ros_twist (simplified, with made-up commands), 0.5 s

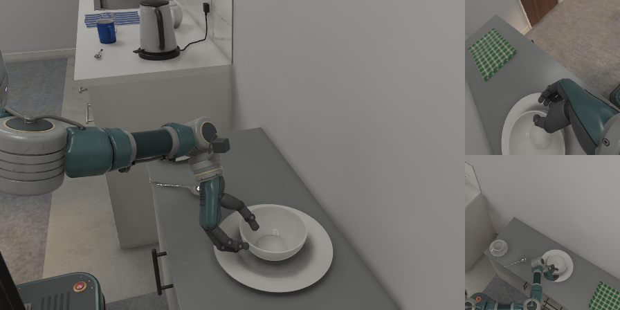R 583 -452 112, 70 -33 -63, -70 -52 -49, 28, tips 15 25 124, 21 68 125, 4 69 125, -12 69 122, -28 71 109. Camera 378 -995 680, 25 80 -54, 95 -30 1

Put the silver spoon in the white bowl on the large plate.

twist: {linear: {x: -0.002, y: 0.000, z: 0.004}, angular: {x: 0.00, y: 0.00, z: 0.00}}
gripper: {position: 0.040}
thumb: {thumb_x: -0.002, thumb_y: -0.032, thumb_z: 0.004}
index: {index_x: -0.004, index_y: 0.035, index_z: 0.004}
middle: {middle_x: 0.002, middle_y: -0.029, middle_z: -0.026}
ring: {ring_x: 0.000, ring_y: -0.027, ring_z: -0.018}
little: {little_x: 0.004, little_y: -0.014, little_z: -0.005}
